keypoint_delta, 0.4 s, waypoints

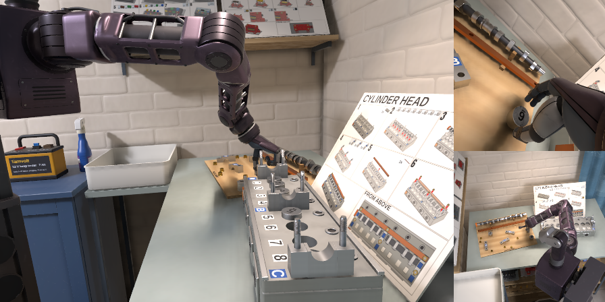R 107 243 827, 0 100 0, 100 0 8, 45, tips 12 10 105, 20 68 105, 5 68 106, -9 34 55, -18 33 50. Base. Camera 294, -1 21 98, 100 5 0

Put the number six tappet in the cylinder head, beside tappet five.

R500515500495500500504500501t500500500i500500500m501501500r500500500l501500499
